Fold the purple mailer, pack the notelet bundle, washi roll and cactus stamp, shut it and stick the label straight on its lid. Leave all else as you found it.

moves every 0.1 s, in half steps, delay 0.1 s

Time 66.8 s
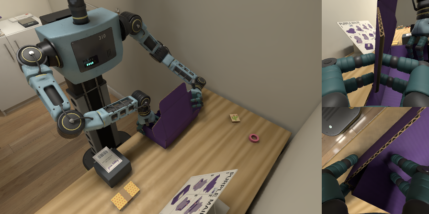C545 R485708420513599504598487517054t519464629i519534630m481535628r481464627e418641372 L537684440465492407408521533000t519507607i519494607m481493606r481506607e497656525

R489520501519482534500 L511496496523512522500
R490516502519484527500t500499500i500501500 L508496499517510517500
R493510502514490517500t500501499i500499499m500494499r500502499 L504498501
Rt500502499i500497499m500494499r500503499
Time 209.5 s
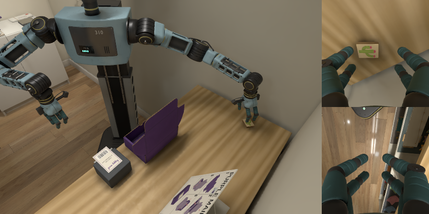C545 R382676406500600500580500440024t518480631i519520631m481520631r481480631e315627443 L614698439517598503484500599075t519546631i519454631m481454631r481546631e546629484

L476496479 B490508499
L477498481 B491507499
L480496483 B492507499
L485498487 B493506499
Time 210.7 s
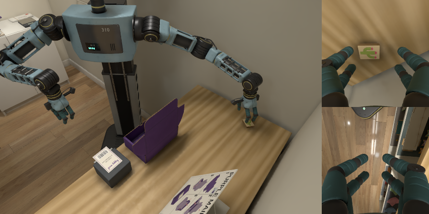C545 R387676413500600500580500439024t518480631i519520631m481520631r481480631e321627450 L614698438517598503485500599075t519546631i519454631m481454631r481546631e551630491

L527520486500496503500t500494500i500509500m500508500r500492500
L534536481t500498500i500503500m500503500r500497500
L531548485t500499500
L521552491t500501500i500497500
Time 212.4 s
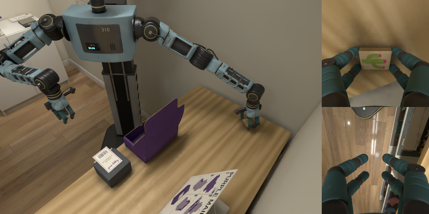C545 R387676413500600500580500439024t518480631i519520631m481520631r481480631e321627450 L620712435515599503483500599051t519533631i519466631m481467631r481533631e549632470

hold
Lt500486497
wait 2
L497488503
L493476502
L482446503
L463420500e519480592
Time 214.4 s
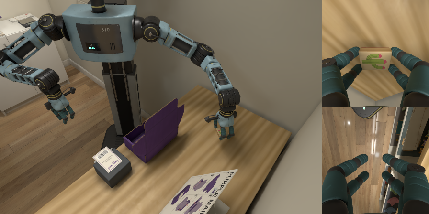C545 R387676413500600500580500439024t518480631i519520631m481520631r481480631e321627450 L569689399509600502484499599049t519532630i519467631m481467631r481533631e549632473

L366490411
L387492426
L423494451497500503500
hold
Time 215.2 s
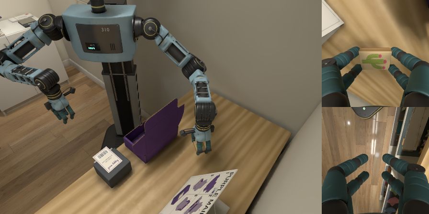C545 R387676413500600500580500439024t518480631i519520631m481520631r481480631e321627450 L542688381505600501483500599049t519532630i519467631m481467631r481533631e539639457

B500499502
B501498507
B502495516
B504491526
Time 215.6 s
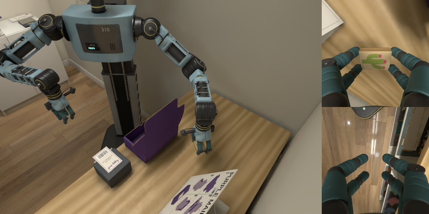C545 R388676412500600500580500440024t518480631i519520631m481520631r481480631e321627449 L543688382505600501483500598049t519532630i519467631m481467631r481533631e539639458

B505488536
B507485544
B508483552
B509480559
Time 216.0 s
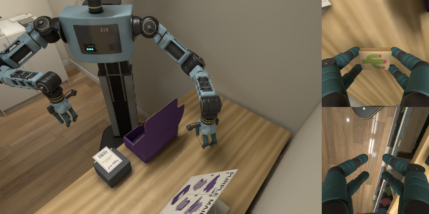C545 R392676407500600500586500448024t518480631i519520631m481520631r481480631e322627436 L550688391505600501473500596049t519532630i519467631m481467631r481533631e538639467

B510478566
B511476571
B512475576
B512474579
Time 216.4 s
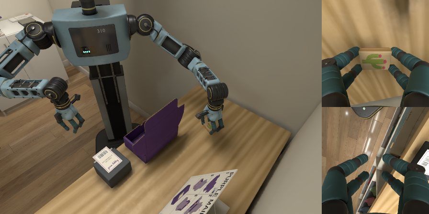C545 R403676397500600500594500465024t518480631i519520631m481520631r481480631e328627413 L560688412505600502455500589049t519532630i519467631m481467631r481533631e535639484

B513474582
B513473583
B513473583
L497498500 B513473582
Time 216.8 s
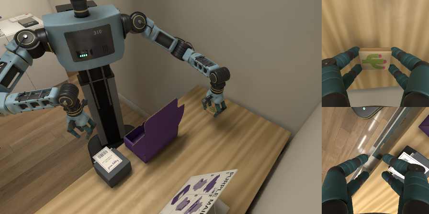C545 R418676388500600500599500489024t518480631i519520631m481520631r481480631e341627386 L567688440504600503435500576049t519532630i519467631m481467631r481533631e525639504

B513473581
B512474578
B511476574
B511478568
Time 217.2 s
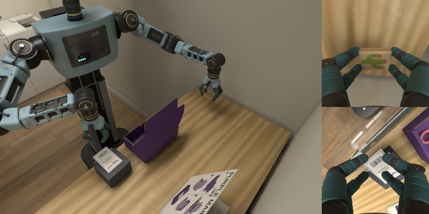C545 R434676383500600500599500513024t518480631i519520631m481520631r481480631e361627363 L567688469503600504419500559049t519532630i519467631m481467631r481533631e512639521

B510480562
B508482555
B507484548
B506486540
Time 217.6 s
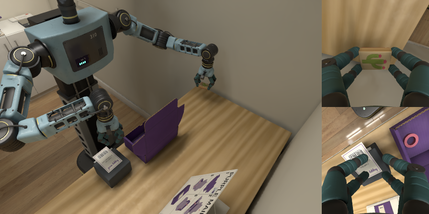C545 R448676382500600500595500531024t518480631i519520631m481520631r481480631e380627348 L563688491502600505409500542049t519532630i519467631m481467631r481533631e498639532

B504490531
B503493521
B502496512
hold
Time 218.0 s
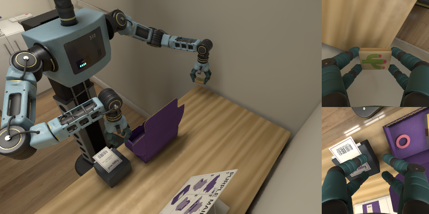C545 R455676382500600500592500540024t518480631i519520631m481520631r481480631e391627342 L559688502502600505406500534049t519532630i519467631m481467631r481533631e491639537

hold
hold
R506514508500484500500t500499500i500501500m500501500r500499500
R517530517500468500500
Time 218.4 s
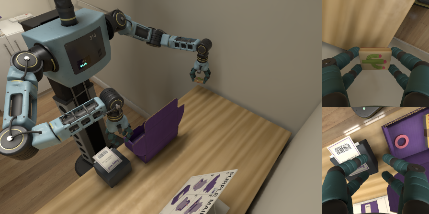C545 R456676383500600500591500541024t518480631i519520631m481520631r481480631e391627342 L558688503502600505406500533049t519532630i519467631m481467631r481533631e490639537

R529550527500454500500
R537564534501448498500t500502499i500498499m500498499r500502499
R541574529501450498500t500502500i500499500m500499500r500502500
R540580524500458497500i500499500m500499500
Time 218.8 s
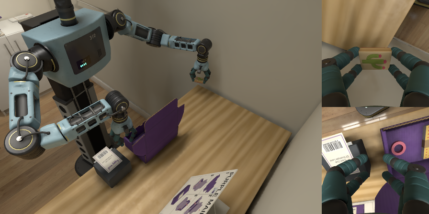C545 R460683386499600500581500559025t518480631i519520631m481520631r481479631e396630344 L559688503502600505406500533049t519532630i519467631m481467631r481533631e490639537

R528578513500472497500
R515574507
R503562503
R497548500t500506500i500495500m500495500r500505500
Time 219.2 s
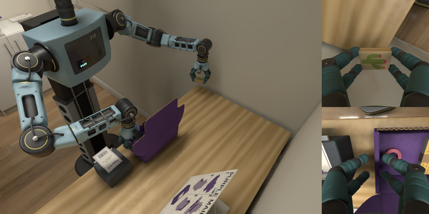C545 R466695389500600500569500573022t518481631i519519631m481519631r481481631e401635348 L559688503502600505406500533049t519532630i519467631m481467631r481533631e490639537

R496528499
Rt500506500i500495500m500495500r500506500
R498504499t500506500i500495500m500495500r500506500
Rt500506500i500495500m500495500r500506500
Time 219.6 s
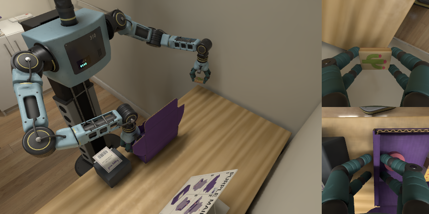C545 R466701389500600500568500573012t518487631i519515631m481515631r481485631e401637349 L559688503502600505406500533049t519532630i519467631m481467631r481533631e490639537

Rt500506500i500501500m500499500r500506500
Rt500500499i500501500m500501500r500506500
Rt500506497i500491497m500491497r500508497
Rt500511494i500481492m500481492r500514492
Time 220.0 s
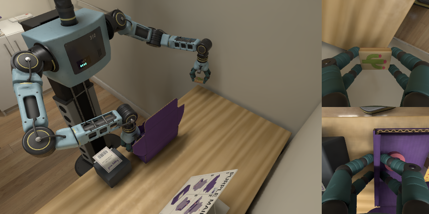C545 R466702389500600500568500573008t518491632i519515631m481515632r481491632e401637349 L558688503502600505406500533049t519532630i519467631m481467631r481533631e490639537

Rt500515492i500475487m500475487r500521487
Ri500477488
Rt500514493m500477488
Ri500478489m500478489r500520489
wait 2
R501498496500496500500
R508498491500492500500
R514498486500486500500
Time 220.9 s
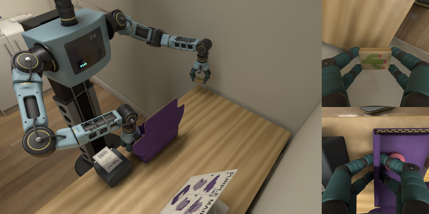C545 R466702389500600500568500574004t518492630i519512631m481512631r481492631e401637349 L559688503502600505406500533049t519532630i519467631m481467631r481533631e490639537

R520498483500482500500 L493498496
R521500481500480500500 L470496483500504500500
R522500480500478500500 L443496465500508500500
R520498483500480500500 L410494442500512500500
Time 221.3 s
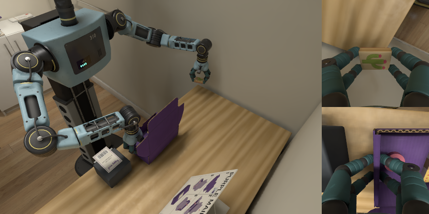C545 R469702386500600500561500579004t518492630i519512631m481512631r481492631e403636349 L558688502502600505406500533049t519532630i519467631m481467631r481533631e490639537

R517498486498484499500t500510496i500483492m500483492r500516492 L387494423500514500500
R511498491498490499500t500504499i500494498m500494498r500506498 L374492407502514501500
Rt500499500i500501500m500501500r500499500 L375492397502514501500e486520491
Rt500497500i500503500m500503500r500497500 L383494388503514500500e507512477
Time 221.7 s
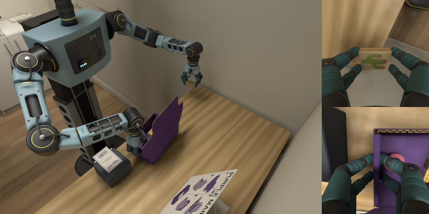C545 R472702384500600500553500585005t518491631i519512631m481512631r481491631e405635350 L542688491503600505408501540049t519532630i519467631m481467631r481533631e485642540

R498500499500498500500t500495500i500505500m500505500r500495500 L390494379503512500500e524504462
Rt500488500i500510500m500510500r500488500 L397496374503510500500e535502446
R498498499t500490500i500508500m500507500r500490500 L400494371503510500500e544498430
R497486500t500494500i500503500m500504500r500494500 L401494367503508500500e551492415
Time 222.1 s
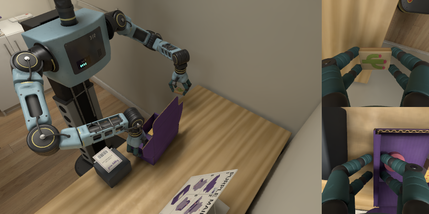C545 R473702384500600500552500585017t518485631i519518631m481517631r481485631e405635350 L524687473504600508411501546049t519532630i519467631m481467631r481533631e487644536

R496470499t500499500i500499500m500499500r500499500 L402494365504508498500e555482400
R494438495500502500500m500499500 L406496363504506498500e556474387
R489412488500510500500 L410496364504506498500e547472372
R472396471500538500500 L417498362e535472362
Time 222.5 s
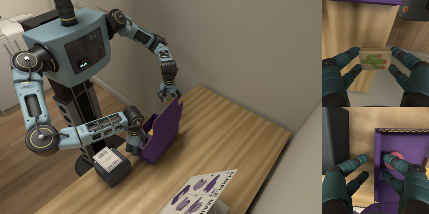C545 R473698383500600500552500585025t518479631i519521631m481520631r481480631e405634349 L509687451506599510413500550049t519532630i519467631m481467631r481533631e495642521

R456394453500570500500 L423500359501504498500e521472353
R448402435500594500500e438458461 L429502354503502497500e504472346
R444412427502604501500 L435504354503502497500e484478345
R450430429502598501500 L445504367
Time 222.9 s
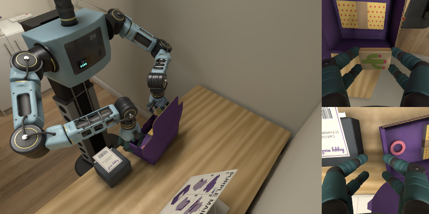C545 R467681377501600500575499566025t518480631i519520631m481520631r481480631e398628344 L497687429507599512414499552049t519532630i519467631m481467631r481533631e499638498

R458448438502584501500 L455504389500502497500
R472468458500558503500 L471502429
hold
hold
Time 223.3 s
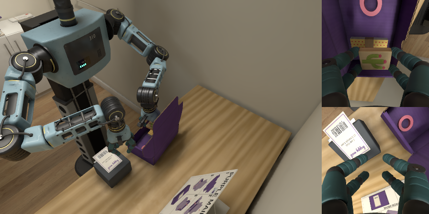C545 R460672366501600501597499523025t518480631i519520631m481520631r481480631e389623340 L489688410508599514415499552049t519532630i519467631m481467631r481533631e494636478

hold
hold
hold
L497498500
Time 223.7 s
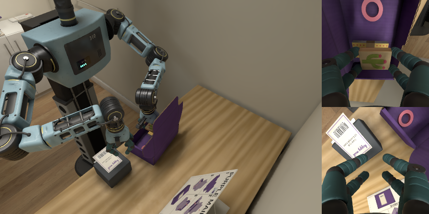C545 R460671366500600500598500518025t518480631i519520631m481520631r481480631e388623340 L489688408508599514415500552049t519532630i519467631m481467631r481533631e494636477

hold
R499498504
hold
hold
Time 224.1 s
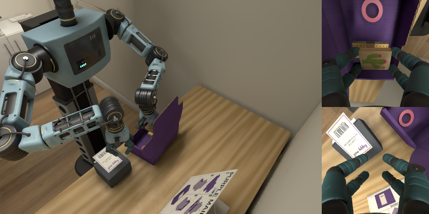C545 R460671366500600500598500518025t518480631i519520631m481520631r481480631e388623340 L488688408508599513415500552049t519532630i519467631m481467631r481533631e494636477

hold
L499514489500502500500
L498530477
L497550469500504500500
L497566469
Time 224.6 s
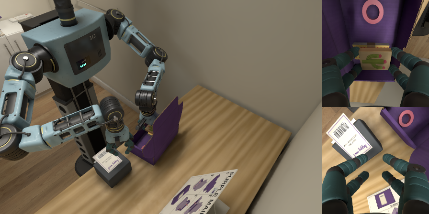C545 R460671366500600500598500518025t518480631i519520631m481520631r481480631e388623340 L488690406508599514415500553049t519532630i519467631m481467631r481533631e493636475

L497580479
L498586490497502500500
L498576499497502500500
L500562503
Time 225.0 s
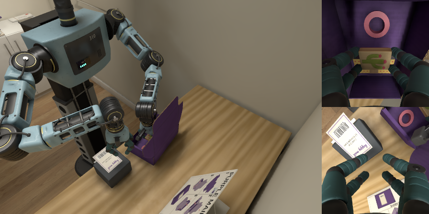C545 R460671366500600500598500518025t518480631i519520631m481520631r481480631e388623340 L488702402508599514416499554049t519532630i519467631m481467631r481533631e488639470

L499540504
L499524504t500490499i500517497m500518496r500483496
Lt500497499i500506499m500506499r500494499
Lt500501500i500499500m500499500r500501500
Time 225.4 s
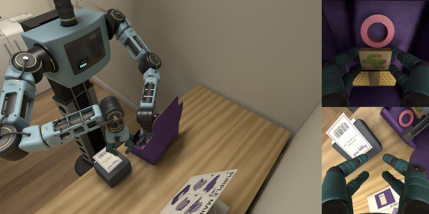C545 R460671366500600500598500518025t518480631i519520631m481520631r481480631e388623340 L488710402508599513416500555049t519532630i519467631m481467631r481533631e485641470

Lt500503500i500497500m500497500r500503500
Lt500505500i500495500m500495500r500505500
Lt500506500i500494500m500494500r500506500
Lt500504500i500496500m500496500r500504500
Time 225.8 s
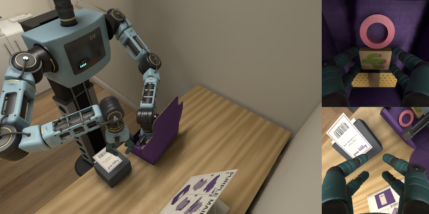C545 R460671366500600500598500518025t518480631i519520631m481520631r481480631e388623340 L488711402508599513416500555056t519536631i519464631m481464631r481536631e485642470

Li500498500
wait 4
L502500504
L503500505
hold
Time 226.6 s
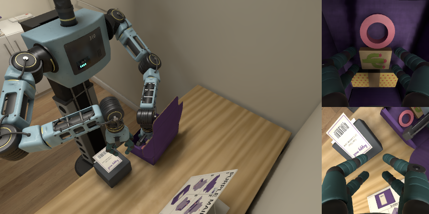C545 R460671366500600500598500518025t518480631i519520631m481520631r481480631e388623340 L488711402508599513416500555063t519540631i519460631m481461631r481539631e485642470

hold
hold
R499494502512510495500 L497478503
R499490502525522489500 L497454503
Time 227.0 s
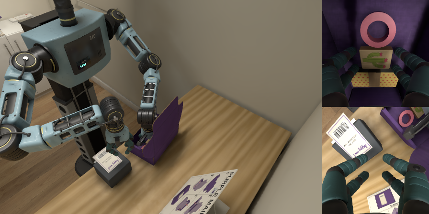C545 R460671366500600501598500518025t518480631i519520631m481520631r481480631e388623340 L489711402508599513416500555063t519540631i519460631m481461631r481539631e485642471

R498484499541536482500 L499426502e523474504
R498480496553546477500 L500408503t500493501i500506500m500506500r500494500e527468502
R497480495560552475500 L500398506t500487501i500512500m500512500r500488500e529464503
R498482493563554475500 L505396512497504500500t500488500i500512500m500512500r500488500
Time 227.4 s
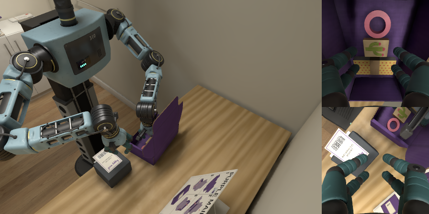C545 R460669366511597522599489497025t518480631i519520631m481520631r481480631e381621339 L489699402509599513416500555057t519536631i519463631m481463631r481537631e488639472

R500484494560552475500 L520396535488516505500t500488500i500512500m500512500r500488500
R502486494559550476500 L541398566473530511500t500494500i500511500m500511500r500489500
R504488495556548477500 L566400602455546517500t500495500i500505500m500505500r500495500
R504490495552546479500 L582404629439560522500t500497500i500505500m500504500r500496500
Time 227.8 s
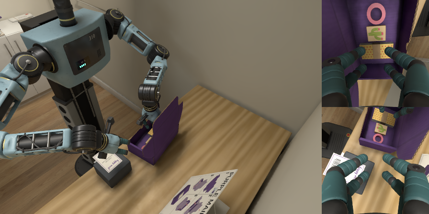C545 R460666365533582546592483465025t518480631i519520631m481520631r481480631e367618339 L492683408506600502422503563030t519523631i519477631m481477631r481523631e496635479

R504492495548542480500 L592408643427566528500t500495499i500505499m500506499r500494499
R504494495544538482500 L590412641422568531500t500499500i500501500m500501500r500499500
R505496494538534483500 L580416619424558535500i500501500m500501500r500499500
R505498491534530484500 L567422588428544539500m500499500
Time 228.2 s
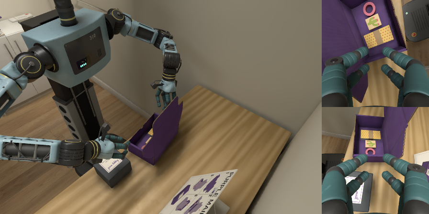C545 R462665365553563556579486440025t518480631i519520631m481520631r481480631e358615341 L506669428484593465446521582023t519520631i519480631m481481631r481519631e502632517

R506500490529526488500 L556428545435516552500
R508500491525522489500 L549432507442492569500
R509500492521518491500 L549438476451470589500e492528485
R509500492516514493500 L550446459459458601500
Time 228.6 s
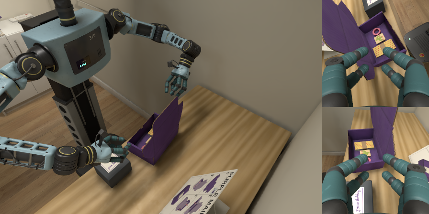C545 R463664363565550557569492428025t518480631i519520631m481520631r481480631e355613342 L514656435456566439445534576024t519520631i519480631m481480631r481520631e498630533

R509500492512510495500 L544460451467458592500
R511500493 L529474446476466572500t500496500i500504500m500504500r500496500
R515502494504504498500 L506492440487478544500t500496499i500506499m500506499r500494499
R521504494 L484508435493488523500t500496500i500503500m500503500r500497500
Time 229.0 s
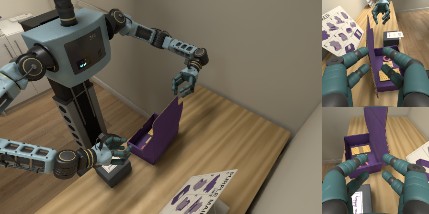C545 R466664362570544556565495424025t518480631i519520631m481520631r481480631e355614342 L520649426448531420419512558020t519518631i519482631m481481631r481518631e497636527

R529510490 L472516434t500495499i500507498m500507498r500493498
R535516490 L468516442t500501500i500499500m500499500r500501500
R535516490 L474512457t500501501i500499501m500499501r500501501
R529514493 L478510471m500498501
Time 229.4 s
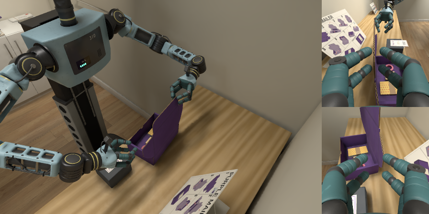C545 R470666360570544556564496423025t518480631i519520631m481520631r481480631e359619342 L516651416448526418417508555013t519516631i519486630m481485630r481514630e496640521

R519508495 L486506486
hold
Lt500500499
hold
